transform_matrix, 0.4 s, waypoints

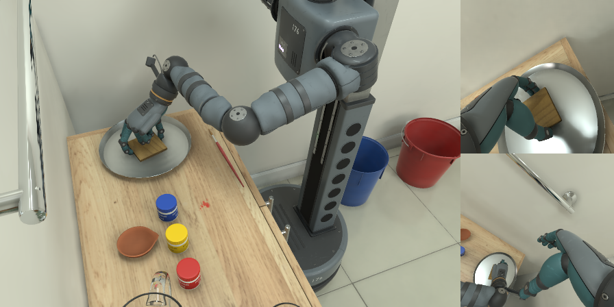R 473 -14 1259, 0 0 -100, 100 0 0, 96, tips 15 -12 123, 21 106 124, 4 106 125, -13 107 122, -28 104 102. L 501 -29 818, 1 0 -100, -97 -26 0, 79, tips 16 1 124, 24 -94 125, 6 -93 125, -10 -43 56, -22 -42 51. Camera 566 765 1554, -25 -65 -71, -94 35 1
right matrix: 0.003 1.000 -0.002 0.473 1.000 -0.003 0.000 -0.014 0.000 -0.002 -1.000 1.259; gripper: 0.096; thumb: 0.015 -0.012 0.123; index: 0.021 0.106 0.124; middle: 0.004 0.106 0.125; ring: -0.013 0.107 0.122; little: -0.028 0.104 0.102
left matrix: 0.257 -0.966 0.005 0.501 -0.966 -0.257 -0.001 -0.029 0.002 -0.005 -1.000 0.818; gripper: 0.079; thumb: 0.016 0.001 0.124; index: 0.024 -0.094 0.125; middle: 0.006 -0.093 0.125; ring: -0.010 -0.043 0.056; little: -0.022 -0.042 0.051

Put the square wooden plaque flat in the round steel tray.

right matrix: 0.002 1.000 -0.001 0.473 1.000 -0.002 0.000 -0.013 0.000 -0.001 -1.000 1.259
left matrix: 0.282 -0.959 0.001 0.504 -0.959 -0.282 -0.001 -0.020 0.001 -0.001 -1.000 0.852; gripper: 0.096; thumb: 0.016 0.009 0.124; index: 0.024 -0.102 0.125; middle: 0.006 -0.103 0.125; ring: -0.010 -0.042 0.059; little: -0.022 -0.040 0.054
